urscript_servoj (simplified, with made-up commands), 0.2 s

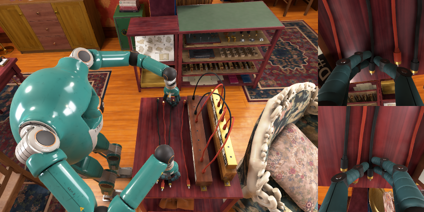R joints 58 52 -39 103 63 -98 40, 486 -224 17, 6 0 -100, 98 18 6, 7, tips 0 -13 145, 12 9 147, -12 13 147. L joints 61 51 -41 96 64 -96 32, 510 229 17, 5 0 -100, -97 26 -5, 7, tips 0 15 145, 12 -7 147, -12 -12 147. Torso joints 450. Base. Camera 500 -535 888, -6 65 -76, 100 2 -6
right: servoj([1.0082, 0.8990, -0.6727, 1.7934, 1.0961, -1.7148, 0.7047])
right: rq_move(241)
right: set_thumb([0.000, -0.013, 0.145])
right: set_index([0.012, 0.009, 0.147])
right: set_middle([-0.012, 0.013, 0.147])
left: servoj([1.0710, 0.8889, -0.7120, 1.6780, 1.1200, -1.6839, 0.5649])
left: rq_move(241)
left: set_thumb([0.000, 0.015, 0.145])
left: set_index([0.012, -0.007, 0.147])
left: set_middle([-0.012, -0.012, 0.147])
set_torso([0.450])
set_base([0.000, 0.000, 0.0000])

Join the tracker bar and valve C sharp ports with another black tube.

right: servoj([1.0047, 0.8983, -0.6753, 1.7909, 1.0900, -1.7086, 0.7036])
right: rq_move(246)
right: set_thumb([0.000, -0.014, 0.146])
right: set_index([0.012, 0.003, 0.147])
left: servoj([1.0705, 0.8883, -0.7136, 1.6769, 1.1181, -1.6838, 0.5662])
left: rq_move(246)
left: set_index([0.012, -0.001, 0.147])
left: set_middle([-0.012, -0.011, 0.146])
set_base([0.000, 0.000, 0.0001])
